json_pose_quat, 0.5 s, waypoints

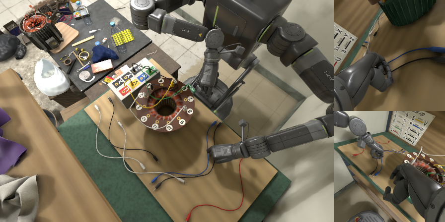R 302 154 154, -12 32 -94, 94 35 0, 14, tips 17 27 106, 17 68 108, 7 43 74, -10 40 66, -22 39 59. L 459 352 11, 0 0 -100, -79 61 0, 0, tips 18 -40 107, 19 -51 108, 7 -44 66, -9 -40 59, -21 -39 54. Base. Camera 687 294 832, -23 -29 -93, -74 67 -2
{"right": {"position": [0.302, 0.154, 0.154], "rotation": [0.141, -0.563, -0.809, -0.099], "gripper": 0.014, "thumb": [0.017, 0.027, 0.106], "index": [0.017, 0.068, 0.108], "middle": [0.007, 0.043, 0.074], "ring": [-0.010, 0.040, 0.066], "little": [-0.022, 0.039, 0.059]}, "left": {"position": [0.459, 0.352, 0.011], "rotation": [0.000, 0.440, -0.898, 0.002], "gripper": 0.000, "thumb": [0.018, -0.040, 0.107], "index": [0.019, -0.051, 0.108], "middle": [0.007, -0.044, 0.066], "ring": [-0.009, -0.040, 0.059], "little": [-0.021, -0.039, 0.054]}, "base": [0.000, 0.000, 0.000]}

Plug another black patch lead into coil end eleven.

{"right": {"position": [0.302, 0.154, 0.153], "index": [0.017, 0.067, 0.108], "little": [-0.021, 0.039, 0.060]}, "left": {"position": [0.459, 0.353, 0.048], "rotation": [0.001, 0.440, -0.898, 0.001], "thumb": [0.020, -0.057, 0.095], "index": [0.022, -0.035, 0.097], "middle": [0.007, -0.044, 0.063], "ring": [-0.010, -0.041, 0.057], "little": [-0.021, -0.041, 0.051]}}
